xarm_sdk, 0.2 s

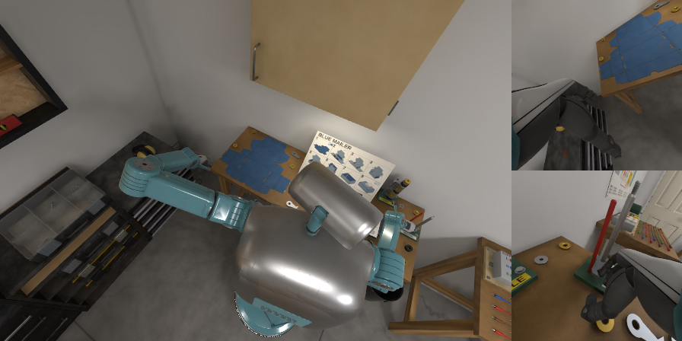R 474 -506 25, 40 -3 -91, -7 -100 1, 26, tips 16 18 107, 16 75 108, 6 44 74. L 285 526 192, -17 -4 -98, -95 -26 17, 96, tips 15 12 123, 21 -106 124, 4 -106 125. Base. Camera -231 89 1149, 54 17 -82, 35 -93 4
right.set_servo_cartesian([473.5, -505.9, 25.2, 179.6, -23.8, -3.6])
right.set_gripper_position(233)
right.move_thumb(16.2, 18.1, 106.8)
right.move_index(16.2, 75.1, 107.8)
right.move_middle(6.3, 43.8, 74.0)
left.set_servo_cartesian([284.5, 525.9, 191.7, 170.1, 0.2, -74.8])
left.set_gripper_position(850)
left.move_thumb(15.2, 12.0, 123.1)
left.move_index(21.2, -105.7, 124.2)
left.move_middle(4.1, -106.2, 125.3)
base.move(0.0, 0.0, 0.0)

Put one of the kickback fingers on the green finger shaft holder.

right.set_servo_cartesian([469.8, -506.4, 26.9, 179.8, -23.9, -3.3])
right.set_gripper_position(236)
right.move_thumb(16.0, 18.2, 107.3)
right.move_index(16.5, 75.3, 108.0)
right.move_middle(6.3, 43.8, 73.3)
left.set_servo_cartesian([285.2, 525.6, 191.7, 170.0, 0.2, -74.8])
base.move(0.2, 0.1, 0.0)
